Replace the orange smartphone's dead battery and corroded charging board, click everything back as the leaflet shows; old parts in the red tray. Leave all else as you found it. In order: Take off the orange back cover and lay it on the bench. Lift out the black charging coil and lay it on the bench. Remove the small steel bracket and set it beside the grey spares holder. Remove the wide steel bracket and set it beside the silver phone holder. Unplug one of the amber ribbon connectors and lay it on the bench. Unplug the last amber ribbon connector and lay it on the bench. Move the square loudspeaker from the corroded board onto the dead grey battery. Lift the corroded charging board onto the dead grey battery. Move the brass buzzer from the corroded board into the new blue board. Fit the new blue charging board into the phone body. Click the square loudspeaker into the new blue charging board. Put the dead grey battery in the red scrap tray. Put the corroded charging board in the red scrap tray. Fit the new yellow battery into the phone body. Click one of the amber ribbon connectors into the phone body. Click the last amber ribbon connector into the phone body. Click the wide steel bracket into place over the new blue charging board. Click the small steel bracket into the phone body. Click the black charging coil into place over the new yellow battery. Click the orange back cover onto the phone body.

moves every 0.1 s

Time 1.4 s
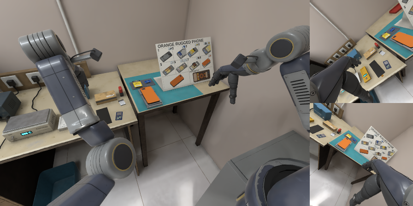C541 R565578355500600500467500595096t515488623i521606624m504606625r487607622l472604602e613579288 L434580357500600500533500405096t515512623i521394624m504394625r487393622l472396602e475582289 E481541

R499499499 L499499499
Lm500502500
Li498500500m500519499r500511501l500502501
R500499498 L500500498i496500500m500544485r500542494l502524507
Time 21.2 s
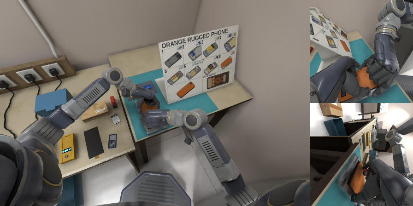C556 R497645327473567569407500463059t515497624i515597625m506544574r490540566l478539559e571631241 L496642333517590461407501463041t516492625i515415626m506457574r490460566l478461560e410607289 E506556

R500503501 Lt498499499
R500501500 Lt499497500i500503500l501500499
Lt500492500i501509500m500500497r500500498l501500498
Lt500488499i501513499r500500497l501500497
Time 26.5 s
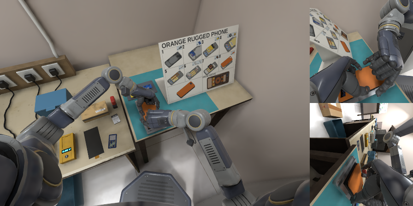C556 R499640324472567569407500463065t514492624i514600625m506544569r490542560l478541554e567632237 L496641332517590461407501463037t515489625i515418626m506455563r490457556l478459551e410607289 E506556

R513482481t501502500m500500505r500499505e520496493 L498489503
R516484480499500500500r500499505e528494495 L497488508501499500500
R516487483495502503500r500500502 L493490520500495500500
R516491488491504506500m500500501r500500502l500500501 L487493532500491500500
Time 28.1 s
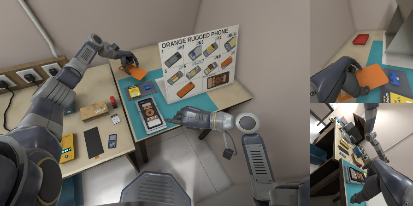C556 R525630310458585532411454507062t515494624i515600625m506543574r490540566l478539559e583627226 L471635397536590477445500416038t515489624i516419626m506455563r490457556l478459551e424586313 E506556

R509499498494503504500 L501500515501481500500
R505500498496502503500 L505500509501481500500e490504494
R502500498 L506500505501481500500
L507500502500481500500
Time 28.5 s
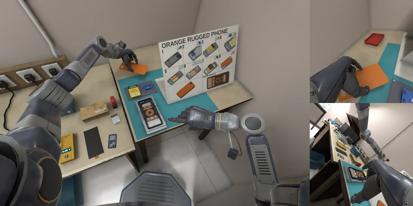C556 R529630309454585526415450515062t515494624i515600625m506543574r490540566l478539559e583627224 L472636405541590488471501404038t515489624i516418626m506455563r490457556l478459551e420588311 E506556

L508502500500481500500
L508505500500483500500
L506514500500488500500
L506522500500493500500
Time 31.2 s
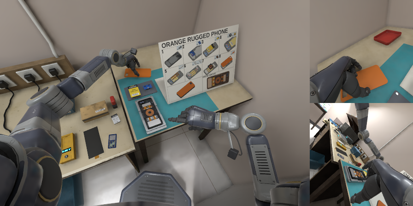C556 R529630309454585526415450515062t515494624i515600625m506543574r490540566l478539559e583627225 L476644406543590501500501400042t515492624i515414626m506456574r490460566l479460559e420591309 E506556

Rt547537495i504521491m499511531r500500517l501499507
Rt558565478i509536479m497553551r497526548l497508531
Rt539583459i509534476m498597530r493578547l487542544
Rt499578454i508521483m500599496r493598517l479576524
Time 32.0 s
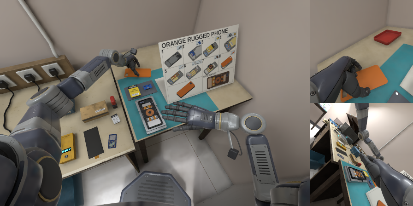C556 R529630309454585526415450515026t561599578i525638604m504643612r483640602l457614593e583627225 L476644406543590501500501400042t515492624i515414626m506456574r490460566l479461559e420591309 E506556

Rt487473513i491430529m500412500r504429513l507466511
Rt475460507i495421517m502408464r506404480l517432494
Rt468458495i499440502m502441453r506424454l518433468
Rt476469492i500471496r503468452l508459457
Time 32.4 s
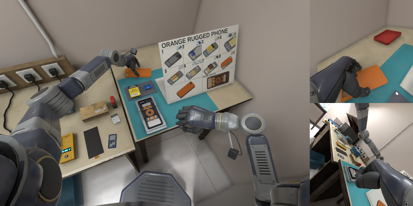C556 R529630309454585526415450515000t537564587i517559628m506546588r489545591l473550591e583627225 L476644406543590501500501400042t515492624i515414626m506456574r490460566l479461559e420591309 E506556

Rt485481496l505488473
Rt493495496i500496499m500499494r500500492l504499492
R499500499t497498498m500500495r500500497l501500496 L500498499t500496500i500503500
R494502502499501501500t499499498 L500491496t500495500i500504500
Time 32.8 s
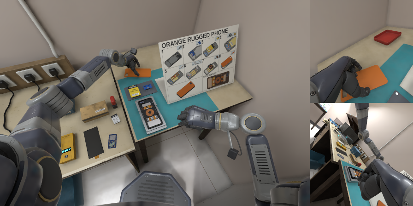C556 R528630310454585526415450516000t522545581i517549625m506543575r490540566l478538562e583627225 L476644406543590501500500400040t515491624i515416626m506456574r490460566l479461559e420591309 E506556

R486505506498502503500t499499499i500499500e502500504 L502485492i500504500
R477509510498503506500e502500506 L503486486500505500500
R469513514498504508500t499500500e500501509 L505490480500511500500t500489499i500511499m500500498r500499499l500499499
R464515518498504509500e493504512 L508495471500515500500t500497500i500504500m500500499r500499500l500499500
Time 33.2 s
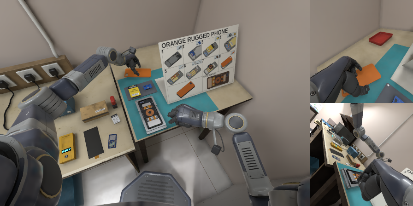C556 R517634315448581525421443521000t521544580i517547624m506543574r490540566l478539560e583627227 L478639399542591496490501401028t515483624i515423625m506456573r490460565l479461559e415590307 E506556

R462515519498505509500 L510498464500518500500t500487498i501514498m500500498r500500498l500499499
R464514517498505509500 L510499461500519500500t500505500i500495500m500500501r500500501l500500501
R470512513498504508500 L510499461500519499500
R479508509499503505500 L511499460500519499500e491506489
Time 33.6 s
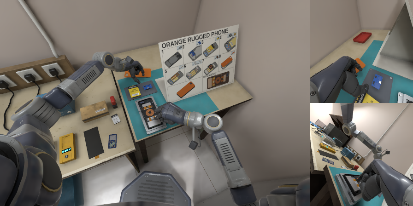C556 R502640322440575526430434528000t521544580i517547624m506543574r490540566l478539560e573631232 L482639382540590485463501407031t515485624i515421625m506456574r490460566l478461559e410595300 E506556

R487505506500502503500 L512499460500519500500
R495502503500501502500 L512499460499519500500
L512500460499519500500
L512500461500519500500
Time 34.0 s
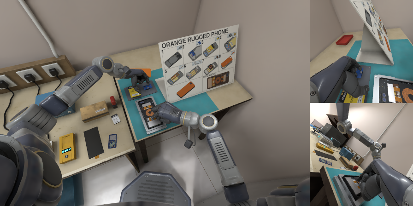C556 R500641324438574526432433529000t521544580i517547624m506543574r490540566l478539560e569632232 L487639366535591476441501420033t515487624i515420625m506456574r490459566l478461560e407598295 E506556

L511499460500519500500e497503495
L511499460499519500500e497501496
L512500461499518500500e499502497
L512500461500518500500
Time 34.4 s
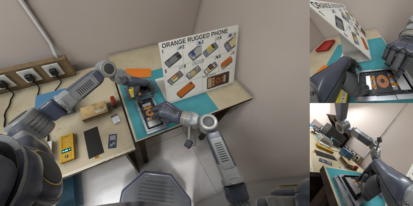C556 R500641324438574526432433529000t521544580i517547624m506543574r490540566l478539560e569632232 L492639347525591466419501442033t515487624i515420625m506456574r490459566l478461560e406599293 E506556

L511499462500519500500
L509499471500517500500
L507500480499513500500
L505502484499508501500
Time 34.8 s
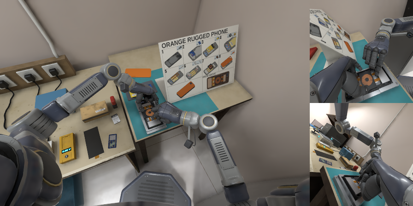C556 R500641324438574526432433529000t521544580i517547624m506543574r490540566l478539560e569632232 L495639335517591461408501462033t515487624i515420625m506456574r490459566l478461560e407600293 E506556

L504504486
L502503491500500500500
hold
hold
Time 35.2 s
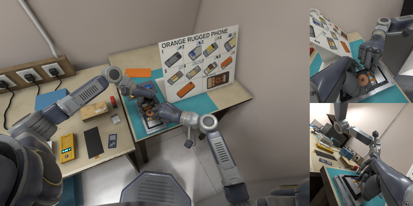C556 R500641324438574526432433529000t521544580i517547624m506543574r490540566l478539560e569632233 L496640332516591461407501463033t515487624i515420625m506456574r490459566l478461560e407602292 E506556

R500500499
hold
hold
R500505498 L500504499
R500510499 L500508500e500500500
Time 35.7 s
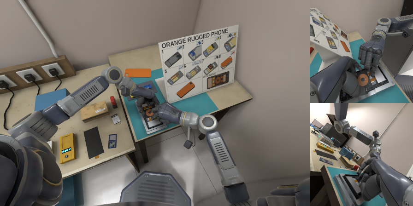C556 R500643324438574526432433529000t521544580i517547624m506543574r490540566l478539560e569632232 L496642332516591461407501463033t515487624i515420625m506456574r490459566l478461560e407602292 E506556

R500509499 L500507500
R500506499 L500504500
R501505499 L500503499
R500505499 L500503498
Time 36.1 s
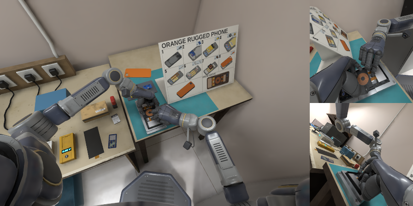C556 R500645324438574526432433529000t521544580i517547624m506543574r490540566l478539560e569632232 L496643333517591461407501463032t516486624i515421625m506456574r490459566l478461560e407602292 E506556

R500506499 Lt499501501
R500507499 L500502499t499502501
R500507499 Li499497501
Rt500498501 Lt499503500
Lt499504500
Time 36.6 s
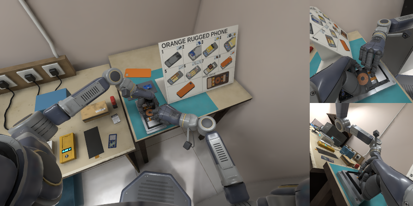C556 R500646324438574527432433529000t521546580i517549625m506543574r490540566l478539560e570632233 L496643333517591461407501463030t516484625i515422626m506456574r490459566l478461560e407602292 E506556

Li499496500
R499507500500500500500i500498499 Li499495500
Lt498505500
Rt500497502 Li499494500
Lt498506500
R500507499 Lt498503500i499498500
Lt499496500i500505500
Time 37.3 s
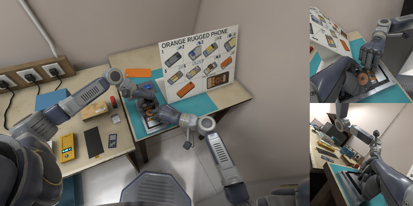C556 R500646324439574527432433530000t521545580i517548624m506543574r490540566l478539560e570632233 L496643333517591461407501463030t515485625i515422626m506456574r490459566l478461560e407602292 E506556

Rt500497502
Lt499495500i500506500
Lt499499500i500503500
Lt500495499i501507499m500500499r500500499l500500499
R500507500i500501500 Lt500490499i501511498m500500497r500500497l500500497
Lt500489498i501512497l501500497
Li501512498m500500497r500500497
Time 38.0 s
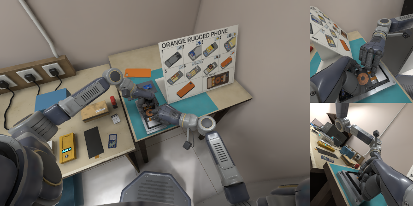C556 R500645324439574526432433530000t521544580i517548624m506543574r490540566l478539560e570632233 L496643333517591461407501463029t516484625i515423626m506456572r490459564l478461557e407602292 E506556

Rt500497502 Lm500500497r500500497l501499498
Lm500500497l501500498
Lm500500497r500500497l500500498
Lm500500497r500500497l500500498
hold
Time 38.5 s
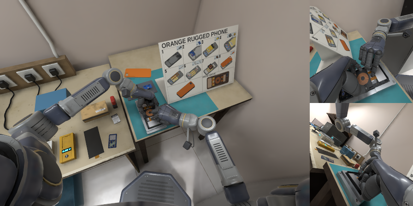C556 R500645324439574526432433530000t521544580i517548624m506543574r490540566l478539560e570632233 L496643333517591461407501463029t516484624i515423626m506456567r491460560l479460554e407602292 E506556

Lm500500497r500499497l500499498
Ri500502500
Lt500485498i501516497m500499498r499499498l500499498
Ri499503500 L500500499t501479496i502522495r499499499
Rt500496502i499504500 L500499499m500499499l500499499
Lr500498499
Ri499504501 L500498500m500500499
Ri499505501 L500497500
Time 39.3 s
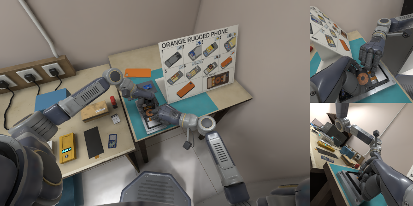C556 R500645324439574526432433530000t521544580i517548625m506543574r490540566l478539560e570632233 L496643333516591461407501463029t516483625i515423626m506455563r490457556l478458551e407602292 E506556

L500496500
Ri499505501 L500495499
Rt500496503i499506501 L500497499
Ri499506501 L500498500
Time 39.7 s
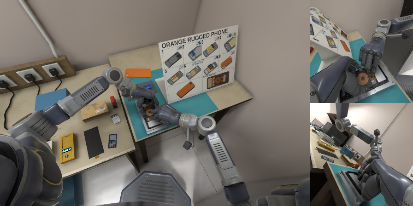C556 R500645324439575526432433530000t521544580i517549625m506543574r490540566l478539560e570632233 L496642333516591461407501463029t516484625i515423626m506455563r490457556l478458551e407602292 E506556

Ri499506501 L500498500
L501498499
L501497499
hold
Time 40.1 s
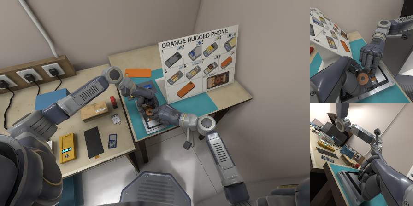C556 R500646324439575526431434530000t521544580i517550625m506543574r490540566l478539560e570632233 L496641333516591461407501463029t516484625i515423626m506455563r490457556l478458551e407601292 E506556

Ri499505501
L500500500
hold
Ri499505501
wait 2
Ri499505501 L501501500
hold
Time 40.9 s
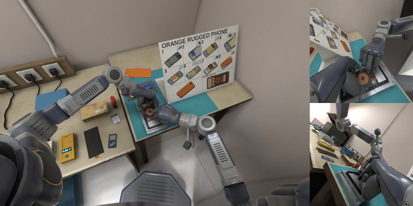C556 R500646324439575526431434530000t521544580i517550625m506543574r490540566l478539560e570632233 L496641333516591461407501463029t516484625i515423626m506455563r490457556l478458551e407601292 E506556

hold
R500499499
R501491499 Lt500481496i502520496
R508485495i499504501 L500499499t501483497i502518497
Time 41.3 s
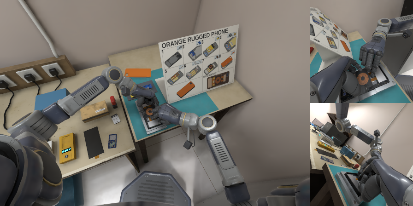C556 R500643324439575526431434530000t521541583i517551625m506543574r490540566l478539560e570631232 L496641333516591461407501463029t516484625i515423626m506455563r490457556l478458551e407601292 E506556

R517484490501498501500t500501499i500499500 L500498498t500485497i501516497
R529487482501497501500t500502498i500498499e531490491 L502493494t500486498i501515498
R537489476500496501500t500503498i500497499e547481487 L506489488t500487498
R538491476500496500500t500502498e547477486 L514491477i501514498
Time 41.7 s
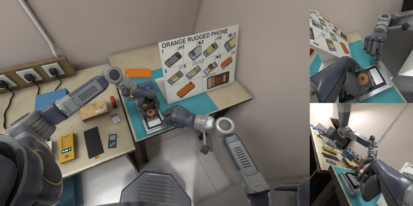C556 R513638316438574524430433526000t521543581i517546624m506543574r490540566l478539560e585627228 L497638329516591461407501463029t515484625i515424626m506455563r490457556l478458551e406601292 E506556

R534493479500496500500e536479488 L523495469
R525495485500497500500e526483492 L535498479t501488498i502513497
R515497490500498500500e515489496 L546500497t500488498
R507499496 L551501510
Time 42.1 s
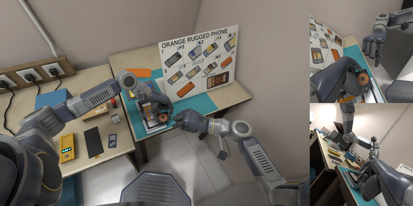C556 R523636310437574522429433524000t521544580i517546624m506543574r490540566l478539560e597619224 L514638324516591461407500463030t515485625i515424625m506455563r490457556l478458551e412602297 E506556

R502500499 L550500516i501512498e540492532
L549499518e541490529
L549499519e544490526
L549500519e546489522
